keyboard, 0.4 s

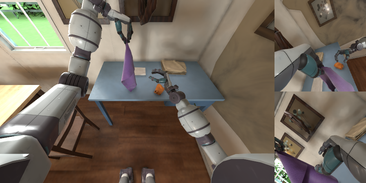R 122 471 570, -91 -1 42, 42 -13 90, 44, tips 21 26 153, 30 90 155, 6 90 155. L -65 245 652, 18 98 -3, -93 16 -33, 0, tips 21 -42 155, 29 -61 154, 6 -60 154. Base. Head 0 50. Camera 1544, 0 77 64, 100 0 0

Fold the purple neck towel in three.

R> d3 r1 w13 q4 L> s9 e12
